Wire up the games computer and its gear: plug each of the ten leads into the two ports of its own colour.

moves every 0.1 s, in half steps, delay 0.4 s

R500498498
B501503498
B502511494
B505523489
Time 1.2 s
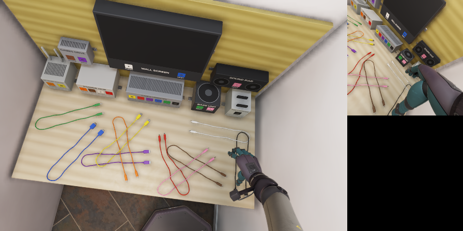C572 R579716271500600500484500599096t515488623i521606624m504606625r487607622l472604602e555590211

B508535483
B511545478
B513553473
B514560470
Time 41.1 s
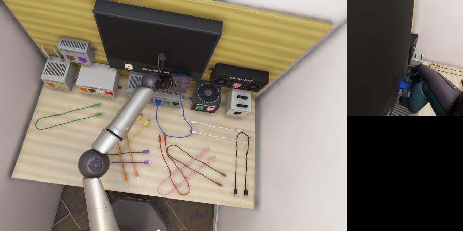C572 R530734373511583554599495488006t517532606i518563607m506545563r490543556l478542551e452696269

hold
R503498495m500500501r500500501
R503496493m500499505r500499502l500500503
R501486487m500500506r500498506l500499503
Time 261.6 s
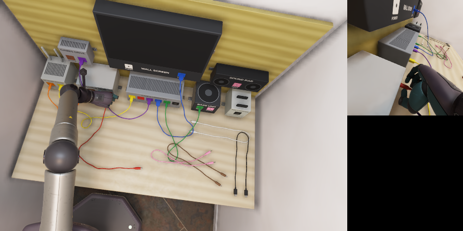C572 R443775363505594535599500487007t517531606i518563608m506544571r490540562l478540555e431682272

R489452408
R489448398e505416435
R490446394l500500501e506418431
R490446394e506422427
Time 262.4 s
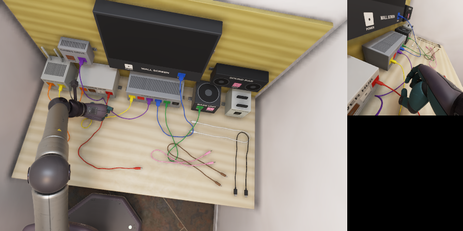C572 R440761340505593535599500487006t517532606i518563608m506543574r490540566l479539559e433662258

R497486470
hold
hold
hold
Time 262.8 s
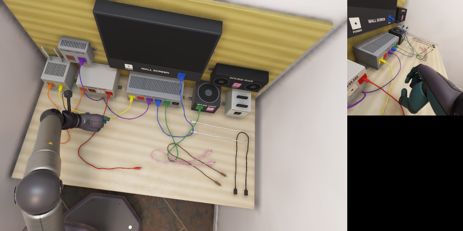C572 R438754327505593535599500487006t517532606i518563608m506543574r490540566l479539559e433651247

hold
B500496500
B500487500
B500474500
B500460501
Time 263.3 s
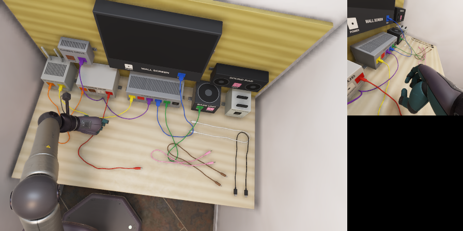C572 R438753324505594535599500487006t517532606i518563608m506543574r490540566l479539559e432649244

B500448501
B500439501
B499435500
B499434500
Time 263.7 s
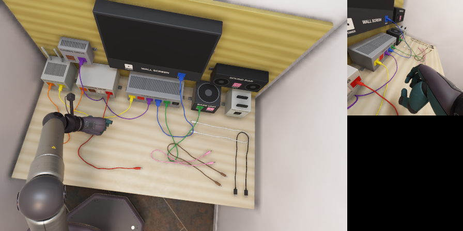C572 R444753324505594535599499487006t517532606i518563608m506543574r490540566l479539559e437649244

R500498498 B500436501
B500440501
B500448501
B500460500
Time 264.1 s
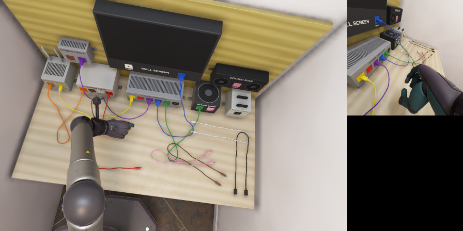C572 R469753321505594535599500487006t517532606i518563608m506543574r490540566l479539559e460649241

B500473500
B500487500
hold
hold
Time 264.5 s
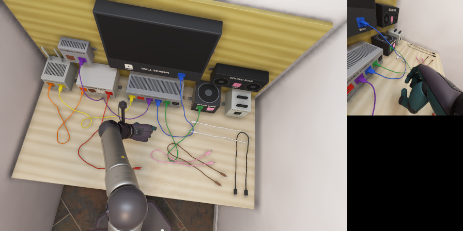C572 R493753318504594535599500488006t517532606i518563608m506543574r490540566l479539559e484649238

hold
hold
hold
B500500500
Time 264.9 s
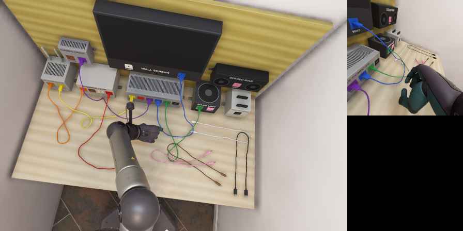C572 R497753318504594535599500488006t517532606i518563608m506543574r490540566l479539559e492649238

R503504493498502500500
R505512485496506501500
R510526473490512500500e484508512
R515538458485520499500e475512518
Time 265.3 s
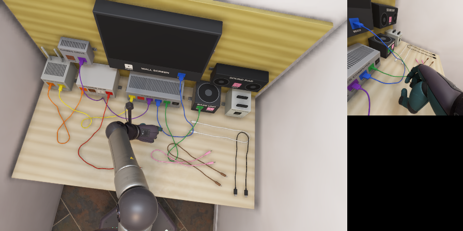C572 R497753318505594535599500488006t517532606i518563608m506543574r490540566l479539559e491649238

R518550445479528499500e463516525
R521556430477536497500e457520528
R522560417472542496500e448524532
R521558405472546492500e438528533
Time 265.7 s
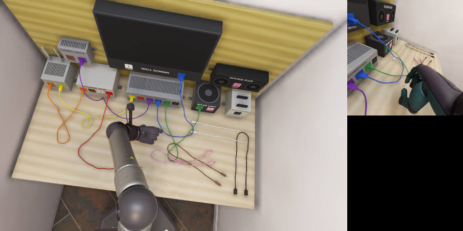C572 R498756315506595532599499484006t517532606i518563608m506543574r490540566l479539559e491650238

R518554398469552491500e428532533
R514544392471556488500e419536531
R508534391472560486500e410540527
R500522393476564483500e401544523
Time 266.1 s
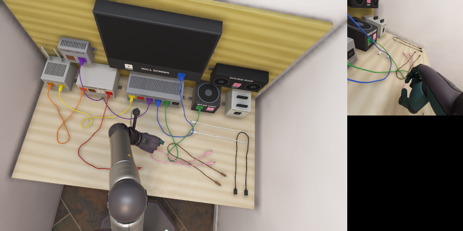C572 R501765304512598517594495465006t517532606i518563608m506543574r490540566l479539559e485652242

R492512401481564482500e395548516
R482500414487564480500e389548507
R471492429496562481500e387550497
R463486445502560483500e384552487
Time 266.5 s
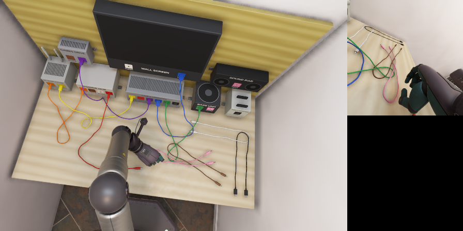C572 R504772286521598497578482441006t517532606i518563608m506543574r490540566l479539559e472657247

R452482462509558486500e386552479
R445480476516552488500e390552470
R438478489521546491500e397550464
R434476501525540494500e404548458
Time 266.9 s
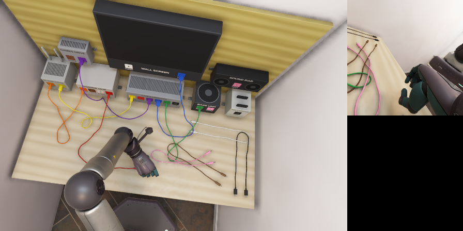C572 R501772272527594482551470419006t517532606i518563608m506543574r490540566l479539559e455664248

R433476511526534498500e414546456
R434476517529528500500e424542454
R437476521527522502500e434538455
R443478521526516504500e446532459
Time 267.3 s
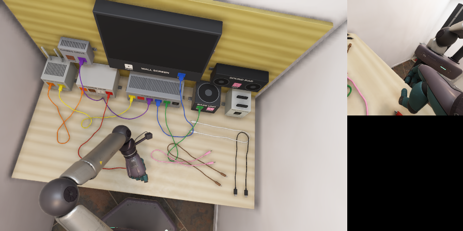C572 R492769268529594482523475406006t517532606i518563608m506543574r490540566l479539559e437672244

R451480519522512505500e455526465
R460484515517508504500e467520471
R472488511513506503500e477514479
R483492506e487508487
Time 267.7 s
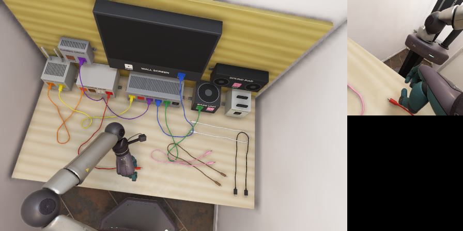C572 R481766271527596492508489401006t517532606i518563608m506543574r490540566l479539559e424679236

hold
hold
hold
hold
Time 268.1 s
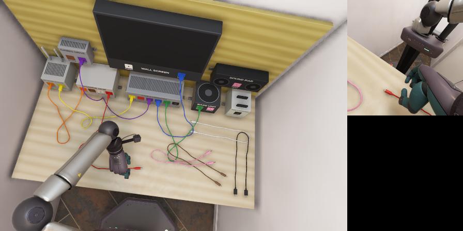C572 R475763274525597500503499400006t517532606i518563608m506543574r490540566l479539559e418683231

R502512498
R502526498
R503546497
R503560497
R503568497
R502568498
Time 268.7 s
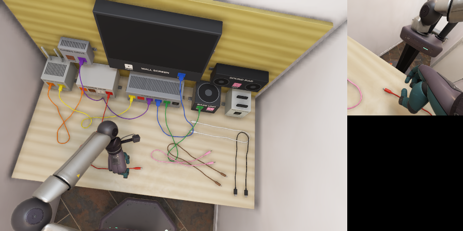C572 R474763275524597501503500400006t517532606i518563608m506543574r490540566l479539559e417683231

R502556498
R502542498500498502500
R502524498
hold
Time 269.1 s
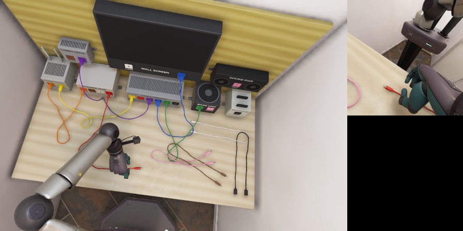C572 R474772275524597500503500400006t517532606i518563608m506543574r490540566l479539559e417688233

R502504498
hold
hold
hold
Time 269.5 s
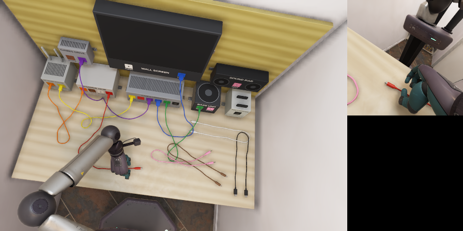C572 R474780275524597501504500400006t517532606i518563608m506543574r490540566l479539559e416692235

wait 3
R514508499
R527516500500502500500
R539528501
R543532500502504500500e510528526
R535532500502502500500
R524528499
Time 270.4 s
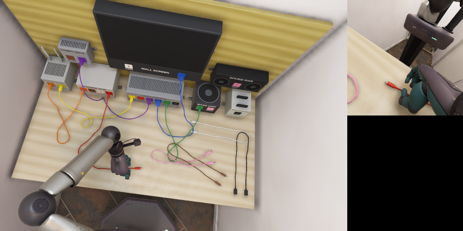C572 R474781275524597501504500400006t517532606i518563608m506543574r490540566l479539559e416692236

R514524499
R510522498
R506516499
hold
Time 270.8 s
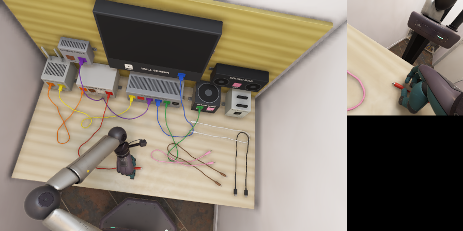C572 R480785275524597501502500400006t517532606i518563608m506543574r490540566l479539559e418696240

hold
R502500498t500505500i500495500
R502500498
Ri500495500
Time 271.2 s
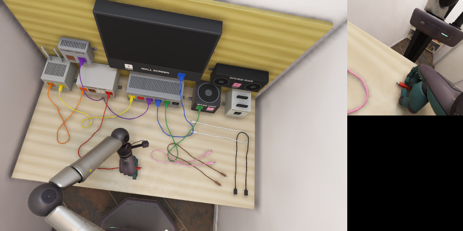C572 R482789275524597501502500400006t517532606i518563608m506543574r490540566l479539559e419698241

Rt501500500i501495500
Rt501500498i501496498
Rt501508495i502491494m500500498r500500498l500500498
Rt502515490i503486490m500500497r500500497
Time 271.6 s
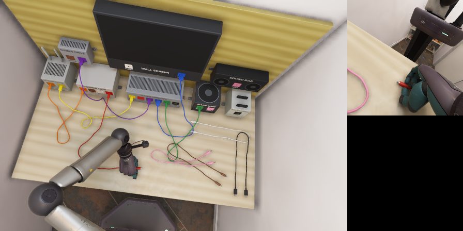C572 R482790275524597501502500400001t517535606i518560608m506543574r490540566l479539559e419698242

Rt502516491i503486491m500500497l501500497
Rt501513494i502488494m500500497r500500497
R502500498t500508497i501492497m500500497r500500497l501501498
Rt500506497i501493497m500500497l501501498
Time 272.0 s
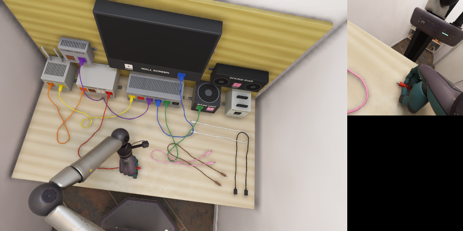C572 R482790275524597501502500400000t518535605i519556607m506543573r490540565l479539559e419698242

Rm500500497r500500497l500500498
Rt501507497m500500497l500500498
Rm500500497r499501497l500500498
hold
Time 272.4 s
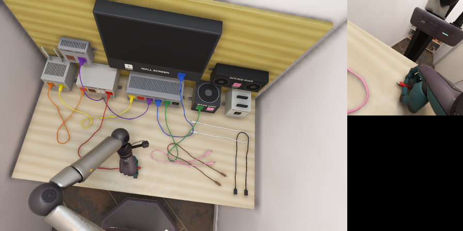C572 R482790275524597501502500400000t517536605i520556607m506544569r491540561l479540556e419698242

Rm500501498l500501498
hold
R502494500m500501498r500501499l500501499
R502482500
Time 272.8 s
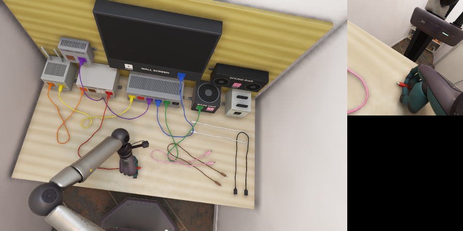C572 R482790275524597501502500400000t517536605i519556607m506544565r490541558l479540553e419698242

R502466500500498500500
R502452498500496500500r500501499
R502432498500490500500
R500412500500486498500
R501396506502478498500
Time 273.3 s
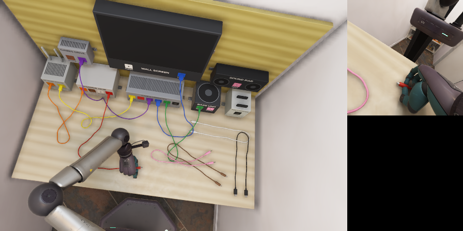C572 R482789275524597501502500400000t517536606i519556608m506545562r490542557l478542551e419698241

R500390516501468496500e489448453
R500404535503462495500e491460459
R499430551503456495500t502509495i502491495e492480473
R499460566503454495500t502511494i502490494
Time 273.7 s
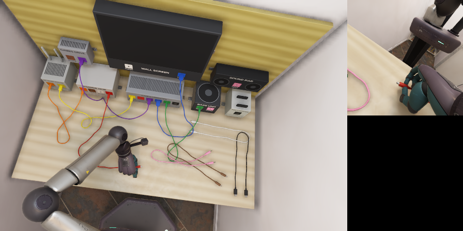C572 R482778275524597502508500400000t517536606i519556608m506545562r490542556l478542551e418692238

R500486574503452495500t502507497i501493496r500501500
R500500580503450495500
R500508580503450497500
R498510582505450497500
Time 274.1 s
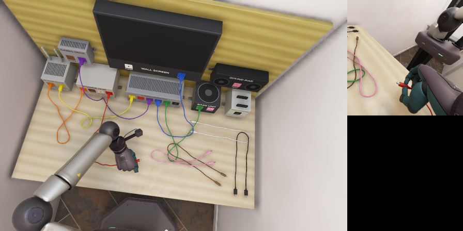C572 R482763281525596509528501404000t518536605i520556608m506545562r490542556l478542551e417685231

R500512582506450499500t501508496
R500512582505450497500
R500510582506450499500
R498510582506452499500t502510495i501491495
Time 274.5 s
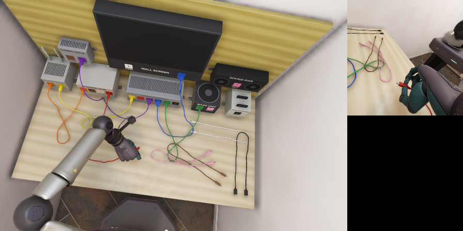C572 R482763294524596517553502415000t518536606i520556607m506545562r490543556l478542551e417686232

R500510582506452499500t502512494i501489494
R500510582506452499500t502514492i502488492
R500512582506450499500t502512494i501489493
R501512584506450501500t502513493i501488492
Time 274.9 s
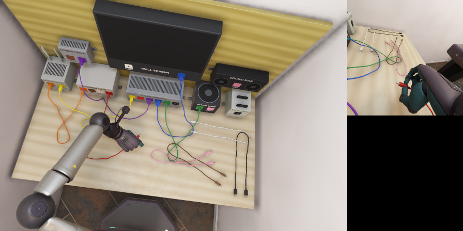C572 R481765308519595525574503433000t518536606i520556607m506545562r490543556l478542551e417688234

R503514585506452501500t502515492i502486491
R504516587506456501500t502517490i501485489
R505520585506462501500
R507524583504468501500i503485490
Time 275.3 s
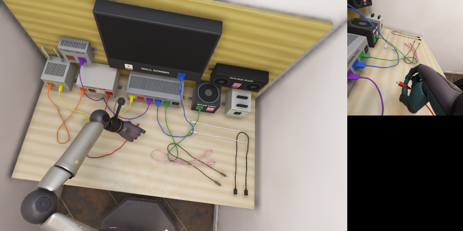C572 R481767322512594532589504455000t518536606i521556607m506545562r490543556l478542551e419689237

R508526578504476501500
R507526568502484500500t502514492i503486491
R507524556502490500500t502513493i502488492
R506518537502494500500t502511494i502489494l500500499
